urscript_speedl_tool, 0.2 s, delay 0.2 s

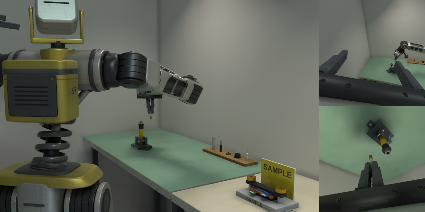R -40 210 1523, 3 93 37, -100 0 8, 5. L -563 -160 1286, 65 8 75, 69 34 -64, 110. Base. Camera 1188, 0 12 99, 100 0 0

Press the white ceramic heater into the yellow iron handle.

speedl(in_tool([-0.012, 0.043, 0.013, -0.07, -0.03, -0.08]), a=5) # right
rq_move(255) # right
speedl(in_tool([0.000, 0.000, 0.000, 0.00, 0.00, 0.00]), a=5) # left
rq_move(0) # left
set_base([0.000, 0.000, 0.00])
